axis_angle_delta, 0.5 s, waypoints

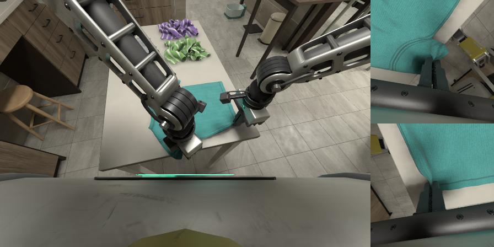R 322 -192 869, -1 1 -100, 98 21 -1, 3. L 222 5 877, -4 -5 -100, -78 -62 6, 4. Base. Head 0 62. Camera 104 0 1268, 47 0 -88, 0 -100 0

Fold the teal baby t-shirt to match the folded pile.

right position: 0.8 0.1 1.0; rotation: 0.60 0.79 -0.10 2.8; gripper: 0.0
left position: 2.6 0.6 2.7; rotation: -0.47 0.40 -0.79 12.4; gripper: 0.6
base: 0.0 0.0 0.0
